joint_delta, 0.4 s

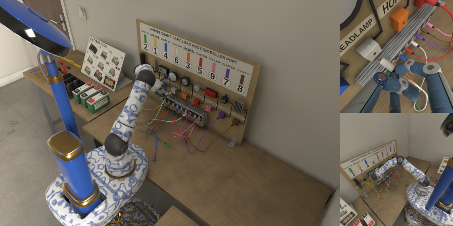R joints -7 48 43 86 -77 78 -116, 609 171 171, 45 -50 -74, -89 -27 -36, 15, tips 0 29 103, 9 1 133, -8 1 133. Torso joints 525. Base. Camera -415 -755 1236, 56 50 -66, 67 -74 1

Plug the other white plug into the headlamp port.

R493516493466501509483486t500499500i486498491m513499491 B500500500
